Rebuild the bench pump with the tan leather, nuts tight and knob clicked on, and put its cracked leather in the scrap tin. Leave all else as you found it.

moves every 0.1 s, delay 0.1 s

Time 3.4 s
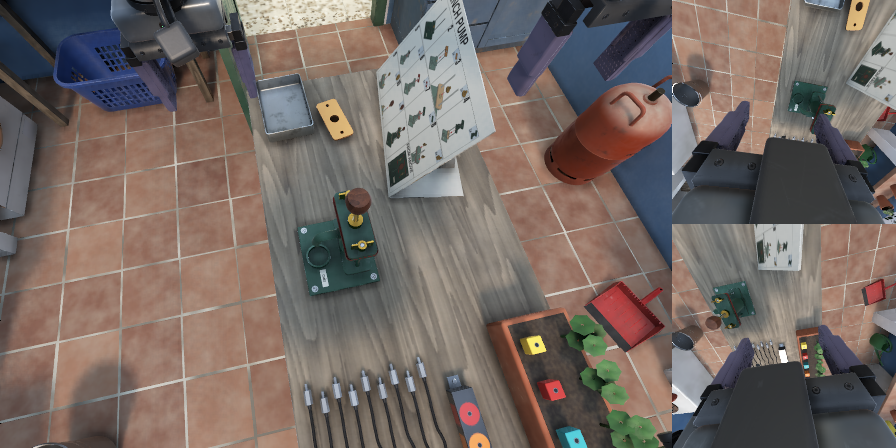C569 R563568319500600500598500522094e605498255 L461583327500600500598500522094e435509254

hold
R500498500 L500498500
R500493500e500493500 L500493500e500493500
R500487500e500486500 L500487500e499486500
R500481500e500481500 L500481501e500481500
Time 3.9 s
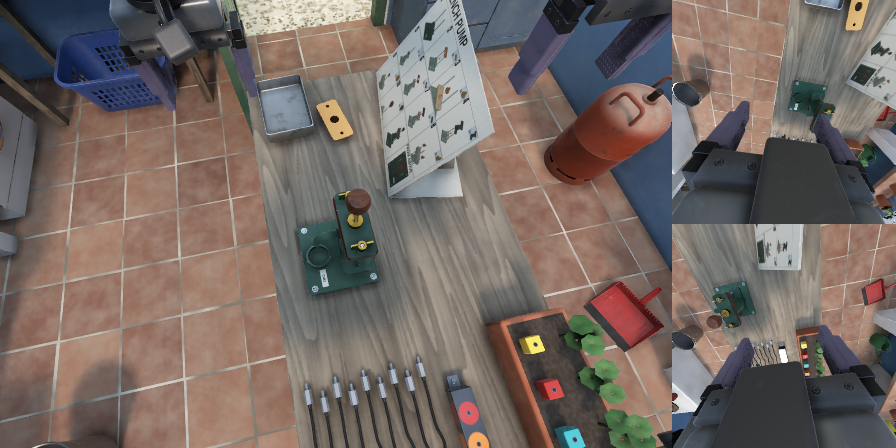C569 R563567319500600500598500522094e605499255 L461583327500600500598500522094e435509254

R500476500e498478499 L500476500e502479499
R500474500e497477499 L500474500e503477499
R500477500e499479500 L500477500e501479500
R500480500e500480500 L500480500e500480500
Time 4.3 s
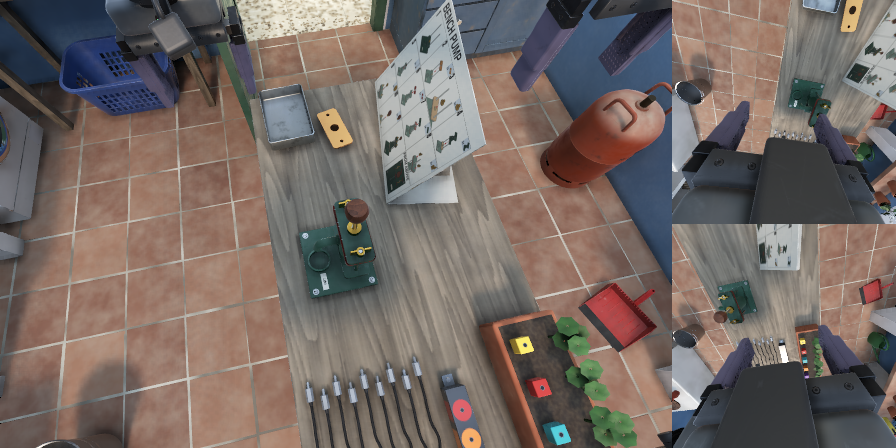C569 R563566319500600500598500522094e604498255 L461581327500600500598500522094e436509253

R500481500e500480500 L500480500e500480500
R500480500e500480500 L500480500e500480500
R500481500e501481501 L500481500e499480500
R500480500e500480500 L500481500e500480500
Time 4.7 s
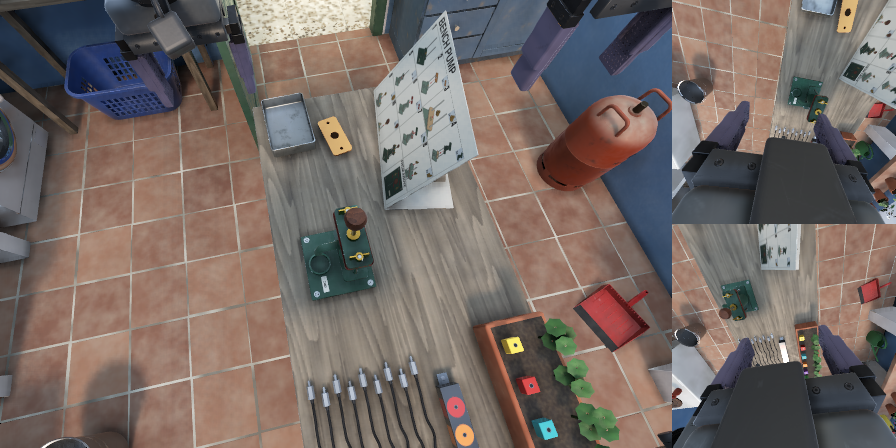C569 R563566319500600500598500522094e604497255 L461581327500600500598500522094e435508253

R500481500e500480500 L500481500e500480500
R500481500e500480500 L500480500e500480501
R500481500e501480501 L500480500e499480501
R500480500e501480501 L500480500e499480501
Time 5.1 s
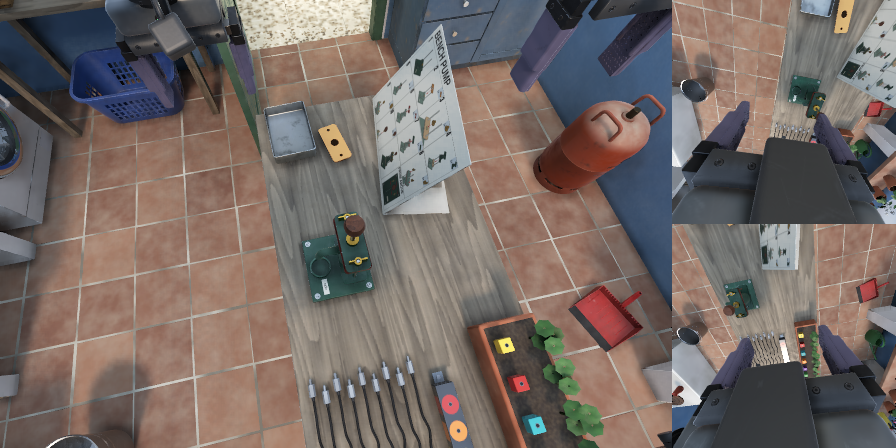C569 R563566319500600500598500522094e604497255 L461581327500600500598500522094e435508253

R500483500e502481501 L500483500e498481501
R500489500e503485502 L500489500e498485501
hold
R500499500
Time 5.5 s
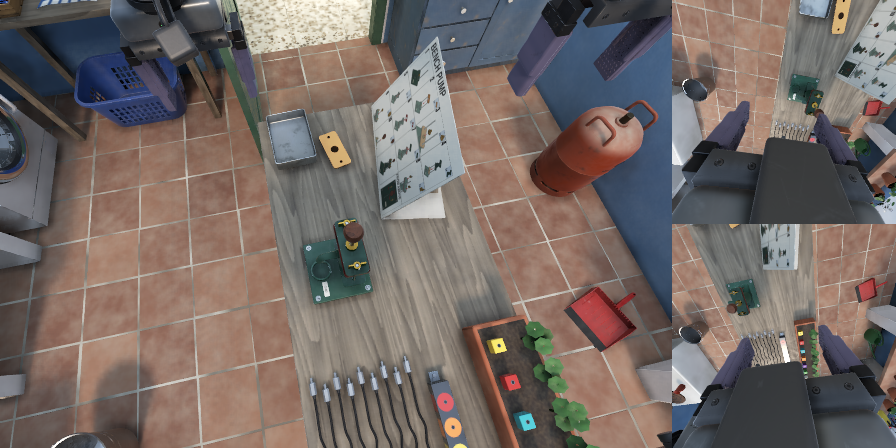C569 R563568319500600500598500522094e605498256 L461583327500600500598500522094e435509254

hold
hold
hold
hold
B500502496
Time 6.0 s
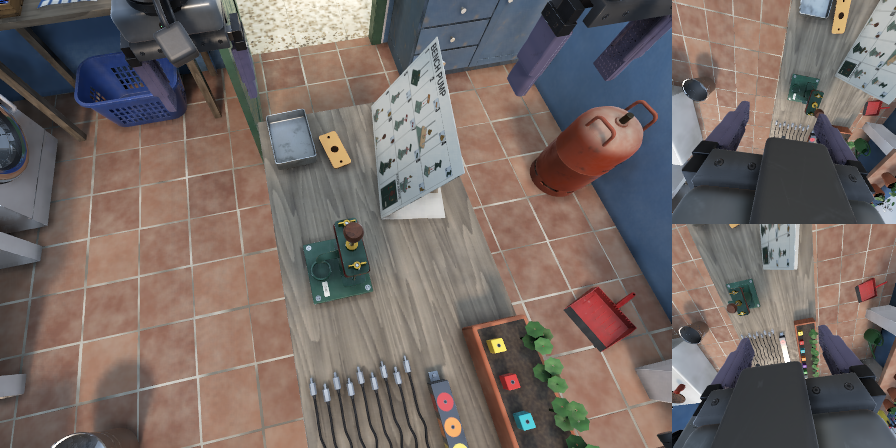C569 R563568319500600500598500522094e605498255 L461583327500600500598500522094e435509254

B500505488
B500508479
B500511470
B501515462
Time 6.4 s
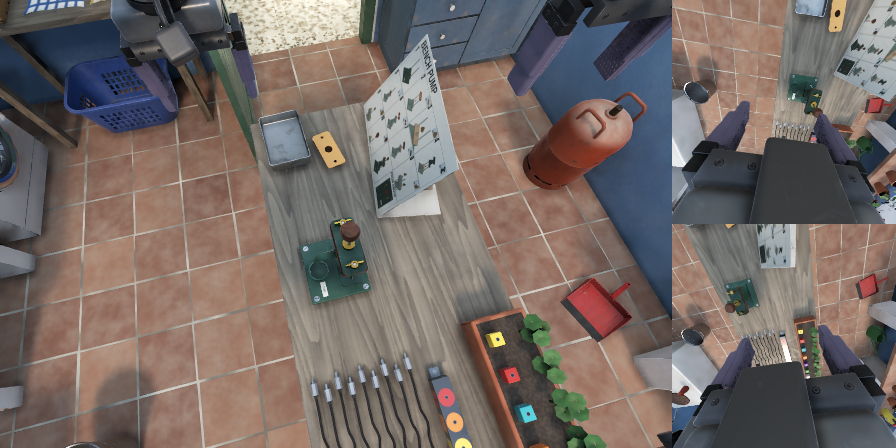C569 R563568319500600500598500522094e605498257 L461583327500600500598500522094e435509253

B501518455
B501520448
B501523442
B501525436
